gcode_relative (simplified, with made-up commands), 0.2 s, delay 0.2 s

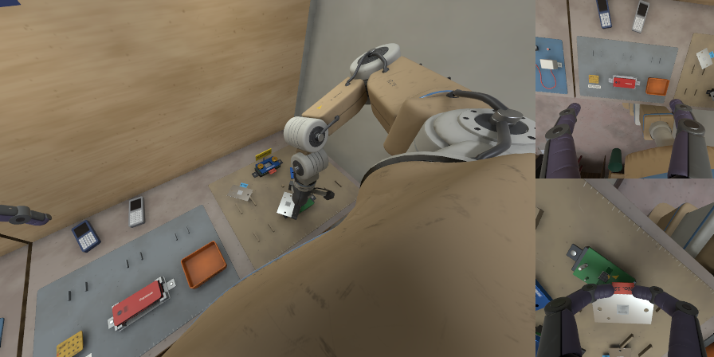R 204 -309 47, -3 0 -100, -44 90 1, 22, tips 0 -22 130, 0 17 130. L 358 198 373, 0 0 -100, 0 -100 0, 126, tips 0 75 146, 0 -74 147. Base. Head -42 54. Camera 71 -49 606, 43 -39 -82, -67 -75 0

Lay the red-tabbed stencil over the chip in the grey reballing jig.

T1 G91 G1 X-6.0 Y-7.5 Z-2.4 A-0.1 B-0.4 C-10.3 S7.4
T2 G91 G1 X-0.2 Y-0.5 Z0.1
